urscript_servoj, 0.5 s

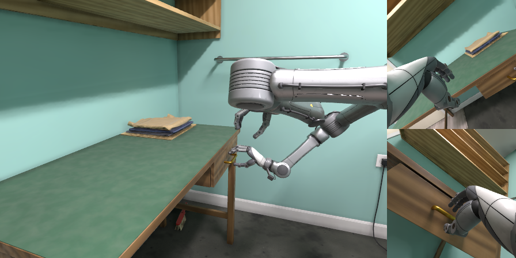R joints 37 46 -79 67 -85 -64 158, 719 -251 704, 93 13 -34, 34 5 94, 47, tips 14 23 134, 26 89 137, 6 84 137, -12 78 131. L joints 87 35 -94 132 24 -108 121, 577 -2 929, 43 4 -90, -90 -9 -43, 54, tips 13 -16 134, 25 -86 135, 7 -86 135, -11 -86 132. Torso joints 611. Base. Camera 294 898 1171, 48 -84 -25, -87 -49 -1
servoj([0.6381, 0.7974, -1.3732, 1.1641, -1.4780, -1.1225, 2.7589]) # right
rq_move(140) # right
set_thumb([0.014, 0.023, 0.134]) # right
set_index([0.026, 0.089, 0.137]) # right
set_middle([0.006, 0.084, 0.137]) # right
set_ring([-0.012, 0.078, 0.131]) # right
servoj([1.5181, 0.6115, -1.6434, 2.3062, 0.4180, -1.8805, 2.1172]) # left
rq_move(123) # left
set_thumb([0.013, -0.016, 0.134]) # left
set_index([0.025, -0.086, 0.135]) # left
set_middle([0.007, -0.086, 0.135]) # left
set_ring([-0.011, -0.086, 0.132]) # left
set_torso([0.611])
set_base([0.000, 0.000, 0.0000])

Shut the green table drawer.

servoj([0.5688, 0.9843, -1.3637, 1.5341, -1.3599, -1.1080, 2.5466]) # right
rq_move(160) # right
set_index([0.025, 0.078, 0.136]) # right
set_middle([0.007, 0.079, 0.135]) # right
set_ring([-0.011, -0.087, 0.132]) # left
set_base([0.000, 0.000, -0.0007])
